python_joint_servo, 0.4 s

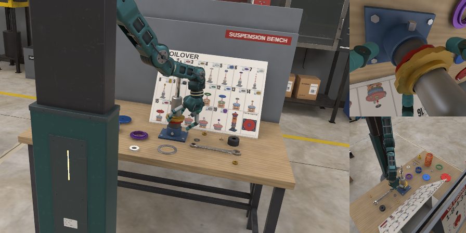R joints 36 35 39 -10 -71 -105, 475 -226 89, 16 47 -87, 27 82 50, 100, tips 0 -51 152, 55 32 153, -52 30 153. Torso joints 773. Base. Camera -967 -430 692, 92 15 -37, 19 -98 9
arm.servo_j([0.635, 0.617, 0.678, -0.173, -1.241, -1.833])
arm.gripper.move(0.100)
arm.move_thumb(0.000, -0.051, 0.152)
arm.move_index(0.055, 0.032, 0.153)
arm.move_middle(-0.052, 0.030, 0.153)
torso.move(0.773)
base.move(0.000, 0.000, 0.000)

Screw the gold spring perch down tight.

arm.servo_j([0.640, 0.527, 0.846, -0.176, -1.350, -1.662])
arm.gripper.move(0.087)
arm.move_thumb(0.000, -0.044, 0.151)
arm.move_index(0.046, 0.027, 0.153)
arm.move_middle(-0.044, 0.025, 0.153)
